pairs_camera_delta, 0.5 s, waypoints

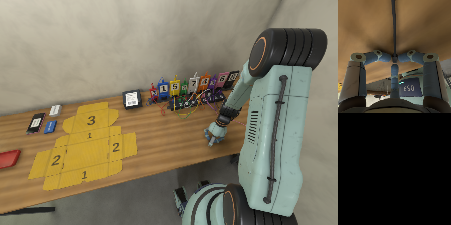R 246 175 766, -16 78 61, 51 59 -62, 20, tips 0 -18 132, 15 9 132, -16 9 132. Base. Camera 1509, 0 -58 -82

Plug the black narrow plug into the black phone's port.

position x=+1 y=+0 z=+2 rotation rx=+0.6 ry=-0.3 rz=-0.4 grip=-6 thumb thumb_x=+0 thumb_y=+3 thumb_z=+0 index index_x=-3 index_y=-1 index_z=-2 middle middle_x=+4 middle_y=-3 middle_z=-2 | base forward=+0 left=+0 turn_left=+0.0
